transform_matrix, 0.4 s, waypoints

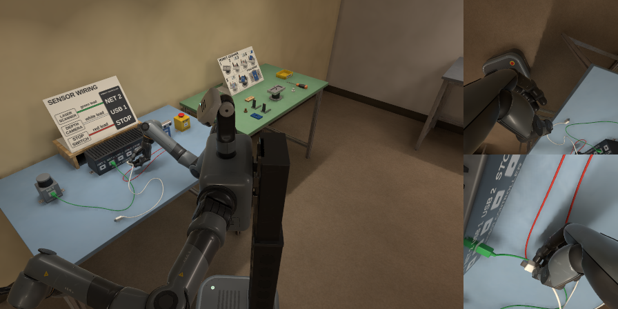R 578 -418 75, 66 69 -30, -25 -18 -95, 4, tips 16 38 123, 25 59 125, 6 57 125, -14 43 56. L 538 306 224, 25 -93 -25, 27 -18 95, 26, tips 17 -25 123, 25 -68 125, 6 -68 125, -13 -40 66. Base. Camera -9 844 1091, 4 -80 -60, -100 -5 0
right matrix: 0.708 -0.247 0.661 0.578 -0.704 -0.180 0.687 -0.418 -0.051 -0.952 -0.301 0.075; gripper: 0.004; thumb: 0.016 0.038 0.123; index: 0.025 0.059 0.125; middle: 0.006 0.057 0.125; ring: -0.014 0.043 0.056
left matrix: 0.929 0.269 0.255 0.538 0.308 -0.178 -0.935 0.306 -0.206 0.946 -0.249 0.224; gripper: 0.026; thumb: 0.017 -0.025 0.123; index: 0.025 -0.068 0.125; middle: 0.006 -0.068 0.125; ring: -0.013 -0.040 0.066
base: 0.000 0.000 0.000

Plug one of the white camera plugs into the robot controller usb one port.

right matrix: 0.685 -0.265 0.678 0.582 -0.723 -0.141 0.676 -0.426 -0.084 -0.954 -0.288 0.068; gripper: 0.000; thumb: 0.021 0.068 0.109; index: 0.024 0.042 0.118; middle: 0.006 0.040 0.117; ring: -0.013 0.042 0.056
left matrix: 0.929 0.269 0.254 0.539 0.307 -0.178 -0.935 0.306 -0.207 0.946 -0.248 0.224; index: 0.026 -0.067 0.124
